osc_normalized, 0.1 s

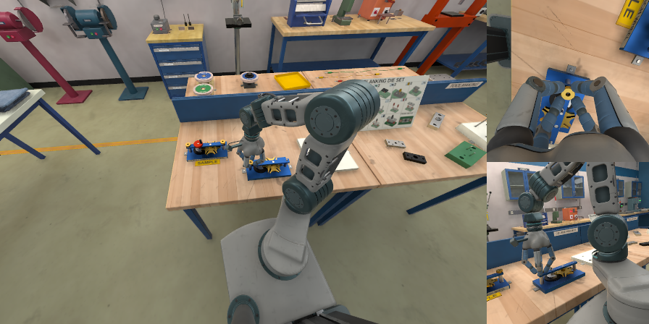R 440 -1 81, 0 0 -100, 80 -60 0, 24, tips 0 -21 157, 21 0 158, 0 22 158, -22 0 158. Base. Camera 12 145 683, 58 -15 -80, -25 -97 0

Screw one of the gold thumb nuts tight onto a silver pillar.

[-0.003, -0.009, 0.040, 0.000, 0.000, 0.000, 0.52, 0.000, -0.018, 0.000, 0.019, 0.000, 0.001, 0.000, 0.019, 0.001, -0.017, 0.000, 0.001, 0.000, 0.000, 0.000]
